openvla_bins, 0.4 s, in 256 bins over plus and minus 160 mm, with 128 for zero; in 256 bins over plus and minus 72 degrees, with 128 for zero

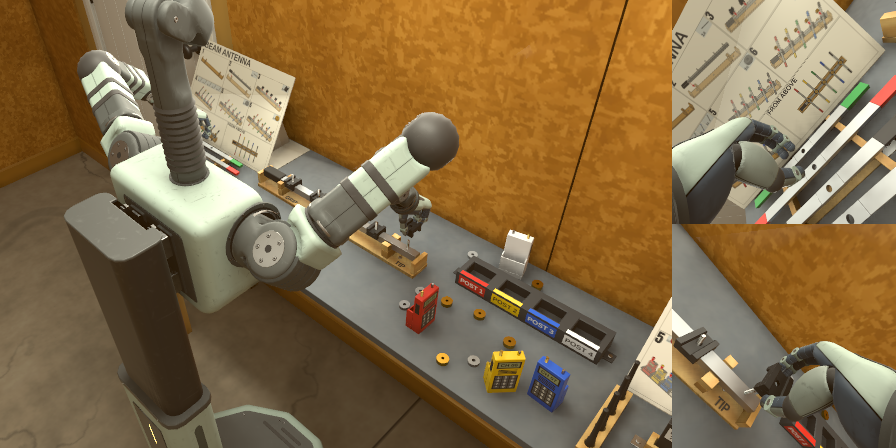R 176 6 1384, 2 76 65, 68 -49 54, 31, tips 13 17 104, 20 61 105, 5 61 105, -8 36 47. L -410 -263 1793, 1 76 65, -69 48 -55, 20, tips 13 -23 105, 20 -56 105, 5 -56 105, -8 -33 56. Base. Camera 1031, -2 -76 -65

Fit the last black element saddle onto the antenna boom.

127 132 131 128 127 127 52 128 128 128 128 128 128 128 128 128 128 128 128 128 128 128 128 128 128 64 128 128 128 128 128 128 128 128 128 128 128 128 128 128 128
